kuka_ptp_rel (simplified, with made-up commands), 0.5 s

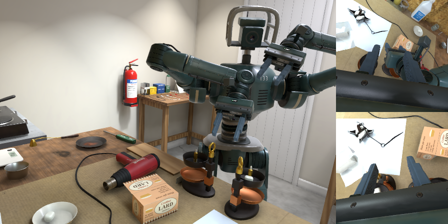R joints 116 29 -106 118 -114 94 111, 490 -138 1153, 65 -31 -70, -42 -91 2, 56. L joints 122 34 -83 113 -91 61 65, 439 -19 1323, 56 -56 -61, -53 -81 25, 45. Torso joints 464. Base. Camera 1201 -262 1394, -97 -7 -25, -8 100 5

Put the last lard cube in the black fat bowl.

R: PTP_REL {A1 3.57, A2 15.36, A3 -4.58, A4 -5.56, A5 -3.14, A6 -1.22, A7 -10.46}
